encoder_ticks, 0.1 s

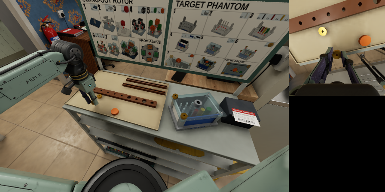R joints -68 108 80 113 -110 -92 8, 657 63 931, 1 0 -100, -82 -57 0, 24. Torso joints 618. Base. Head -23 47. Camera 229 -31 1347, 63 -27 -73, -39 -92 0
1275,3272,2955,3333,797,1001,2144,24,618,0,0,2048,1787,2583

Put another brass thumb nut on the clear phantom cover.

1300,3316,2905,3322,735,967,2055,15,617,0,0,2048,1787,2583
